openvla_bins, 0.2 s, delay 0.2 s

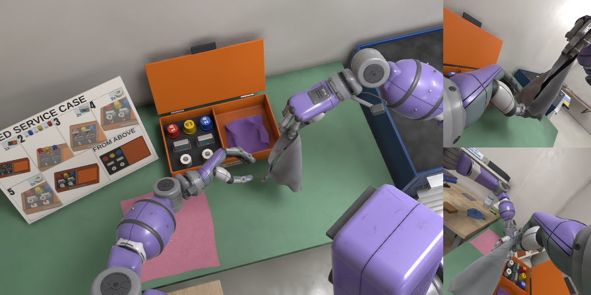R 158 -37 1055, -35 51 78, -86 16 -48, 0, tips 13 42 126, 25 49 125, 7 53 126, -10 43 56. L 70 55 1183, 94 21 27, -11 93 -34, 30, tips 15 -25 124, 21 -69 125, 4 -69 125, -12 -70 121. Base. Camera 1300, -3 -41 -91

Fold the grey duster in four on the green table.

131 128 128 120 114 135 0 128 128 128 128 128 128 128 128 128 128 128 128 128 128 128 128 128 128 79 128 128 128 128 128 128 128 128 128 128 128 128 128 128 128
